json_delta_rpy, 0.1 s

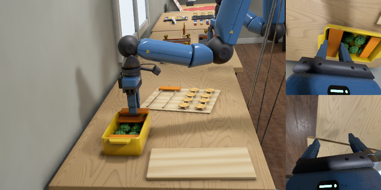R 332 -345 160, 11 -6 -99, 72 70 4, 94. L 436 453 91, 0 -1 -100, -24 97 -1, 38. Base. Camera -137 1526 568, 42 -84 -33, -90 -42 -7

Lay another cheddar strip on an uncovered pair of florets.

{"left": {"position": {"x": -0.9, "y": 14.9, "z": 0.3}, "rotation": {"roll": -0.2, "pitch": 0.0, "yaw": 0.4}, "grip": 0.39}}
